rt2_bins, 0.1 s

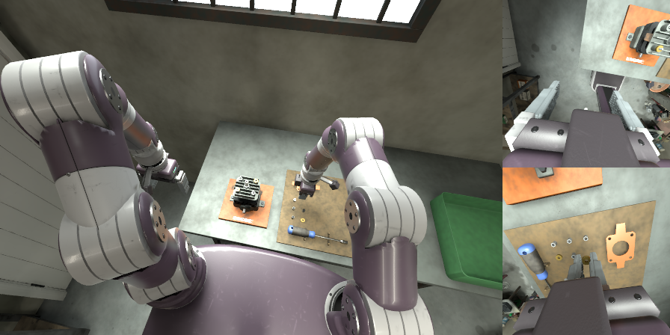R 466 -97 888, 0 0 -100, 100 1 0, 16. L 298 332 1089, 0 0 -100, 0 -100 0, 94. Base. Camera 12 16 1720, 54 11 -84, 21 -98 0

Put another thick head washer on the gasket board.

0 128 125 114 128 128 128 255 128 128 128 128 128 128 0 128 128 128
